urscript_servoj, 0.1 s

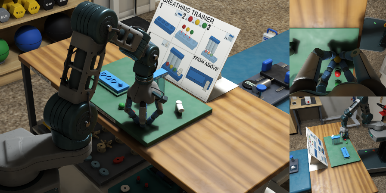R joints 15 -34 16 120 0 43 -124, 533 68 42, 0 0 -100, -80 60 0, 20, tips 0 -20 156, 19 0 157, 0 19 157, -19 0 157. Torso joints 534. Camera -203 -1054 1035, 46 69 -56, 84 -54 2
servoj([0.2573, -0.5953, 0.2858, 2.0994, -0.0012, 0.7541, -2.1625])
rq_move(224)
set_thumb([0.000, -0.020, 0.156])
set_index([0.019, 0.000, 0.157])
set_middle([0.000, 0.019, 0.157])
set_ring([-0.019, 0.000, 0.157])
set_torso([0.534])

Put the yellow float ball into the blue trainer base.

servoj([0.2541, -0.5954, 0.2443, 2.0852, -0.0010, 0.8096, -2.1593])
rq_move(247)
set_thumb([0.000, -0.018, 0.155])
set_index([0.013, 0.000, 0.154])
set_middle([0.000, 0.013, 0.154])
set_ring([-0.013, 0.000, 0.154])
